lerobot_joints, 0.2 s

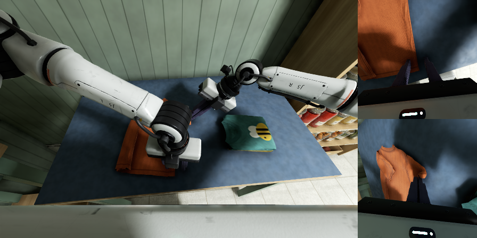R joints 74 41 -86 97 -83 56 59, 480 -51 31, 4 55 -83, -17 -82 -55, 2. L joints 98 11 -111 121 -94 70 102, 285 11 15, 0 0 -100, -12 -99 0, 42. Torso joints 321. Base. Head 0 54. Camera 143 0 480, 58 0 -81, 0 -100 0
{"right_j1.pos": 74.1, "right_j2.pos": 41.2, "right_j3.pos": -86.5, "right_j4.pos": 96.9, "right_j5.pos": -83.1, "right_j6.pos": 56.1, "right_j7.pos": 59.4, "right_grip.pos": 2, "left_j1.pos": 97.5, "left_j2.pos": 11.5, "left_j3.pos": -110.8, "left_j4.pos": 120.9, "left_j5.pos": -93.6, "left_j6.pos": 69.6, "left_j7.pos": 101.5, "left_grip.pos": 33, "t1.pos": 321.4, "forward.pos": 0.0, "left.pos": 0.0, "turn_left.pos": 0.0, "pan.pos": -0.1, "tilt.pos": 54.4}

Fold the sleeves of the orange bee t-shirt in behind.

{"right_j1.pos": 74.0, "right_j2.pos": 41.3, "right_j3.pos": -86.4, "right_j4.pos": 97.0, "right_j5.pos": -83.0, "right_j6.pos": 56.1, "right_j7.pos": 59.3, "right_grip.pos": 0, "left_j1.pos": 97.5, "left_j2.pos": 11.9, "left_j3.pos": -110.8, "left_j4.pos": 121.0, "left_j5.pos": -93.4, "left_j6.pos": 69.5, "left_j7.pos": 101.3, "left_grip.pos": 24, "t1.pos": 321.4, "forward.pos": -0.1, "left.pos": 0.0, "turn_left.pos": 0.0, "pan.pos": -0.1, "tilt.pos": 54.4}
